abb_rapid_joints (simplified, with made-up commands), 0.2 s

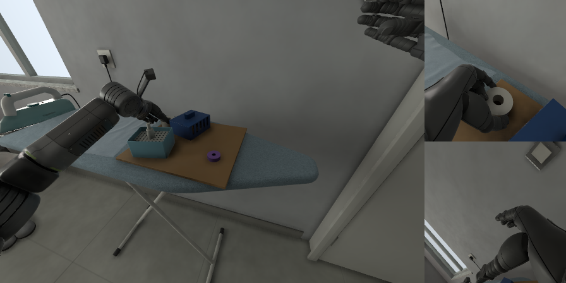R joints 79 43 -4 113 -111 51 -94, 554 -213 1202, 31 94 11, 88 -33 35, 96, tips 15 -12 123, 21 106 124, 4 106 125, -13 107 122, -28 104 102. L joints 104 37 -64 71 52 -64 87, 797 234 915, 43 -51 -74, -77 -64 0, 36, tips 15 -12 124, 15 -82 126, 6 -43 74, -10 -40 66, -22 -39 60. Torso joints 99. Camera 251 7 1177, 83 8 -55, 8 -100 -3
T_ROB_R: MoveAbsJ [78.8,42.6,-3.7,113.2,-111.4,51.1,-94.0], v10, fine, tool0;
T_ROB_R: g_MoveTo 96.0;
T_ROB_R: Set_thumb [14.9,-12.0,123.1];
T_ROB_R: Set_index [21.1,105.6,124.2];
T_ROB_R: Set_middle [3.9,106.3,125.3];
T_ROB_R: Set_ring [-12.6,106.7,121.6];
T_ROB_R: Set_little [-28.1,104.3,102.2];
T_ROB_L: MoveAbsJ [104.2,36.7,-63.7,70.6,52.5,-64.3,86.7], v10, fine, tool0;
T_ROB_L: g_MoveTo 35.8;
T_ROB_L: Set_thumb [14.7,-11.9,124.3];
T_ROB_L: Set_index [15.2,-82.2,125.7];
T_ROB_L: Set_middle [6.4,-43.2,74.4];
T_ROB_L: Set_ring [-9.9,-40.1,66.1];
T_ROB_L: Set_little [-21.7,-39.2,60.0];
Set_torso [98.7];

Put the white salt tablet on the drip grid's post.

T_ROB_L: MoveAbsJ [104.2,36.7,-63.6,70.6,52.5,-64.2,86.6], v10, fine, tool0;
T_ROB_L: g_MoveTo 21.1;
T_ROB_L: Set_thumb [14.7,-16.1,124.2];
T_ROB_L: Set_index [15.2,-78.2,125.7];
T_ROB_L: Set_middle [6.4,-43.2,73.4];
T_ROB_L: Set_ring [-9.9,-40.1,65.0];
T_ROB_L: Set_little [-21.1,-39.2,59.0];
